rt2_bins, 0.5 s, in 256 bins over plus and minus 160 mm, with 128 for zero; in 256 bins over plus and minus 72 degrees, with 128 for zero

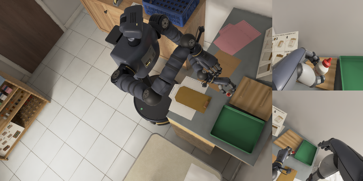R 508 35 1351, 0 0 -100, 100 0 0, 96, tips 15 -12 123, 21 106 124, 4 106 125, -13 107 122, -28 104 102. L 638 121 917, 67 -24 -70, -70 -52 -49, 33, tips 15 -20 125, 23 -68 125, 7 -68 125, -10 -43 56, -22 -42 51. Base. Camera 717 -478 2454, -40 18 -90, 81 53 -25

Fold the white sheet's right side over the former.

0 128 128 128 128 128 128 0 128 128 128 128 128 128 128 128 128 128 128 128 128 128 128 91 130 147 188 142 107 208 128 128 128 128 128 128 128 128 128 128 128 128 128 128 128 128 128 128
